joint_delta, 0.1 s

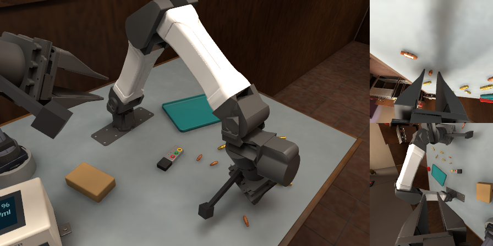R joints 50 -4 88 43 57 -117, 296 76 327, 1 86 -50, 8 -50 -86, 26. L joints 7 29 94 45 121 68, 482 302 14, 23 49 -84, -90 43 0, 30. Camera 584 -111 527, -46 64 -62, 79 62 5

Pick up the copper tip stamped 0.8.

L500501499501500499500
